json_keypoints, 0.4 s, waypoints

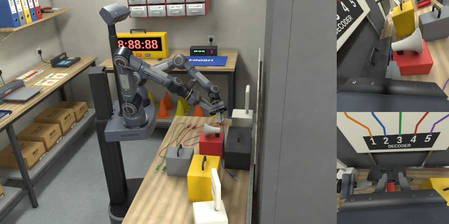R 506 -360 1150, 80 -14 -58, -17 -98 0, 32. L 585 -226 978, 5 -85 -52, -88 21 -42, 0. Base. Camera 344 -2006 1957, -3 89 -45, 100 0 -8
{"right": {"points": [410.0, -342.8, 1220.0, 510.8, -334.5, 1150.4, 501.9, -385.5, 1150.6]}, "left": {"points": [578.1, -123.7, 1041.1, 575.7, -223.7, 974.0, 593.3, -227.8, 982.5]}, "base": [0.0, 0.0, 0.000]}

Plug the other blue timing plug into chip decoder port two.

{"right": {"points": [409.3, -342.9, 1219.8, 510.2, -334.6, 1150.3, 501.2, -385.6, 1150.5]}, "left": {"points": [577.6, -122.8, 957.1, 575.1, -222.7, 889.9, 592.8, -226.9, 898.4]}}
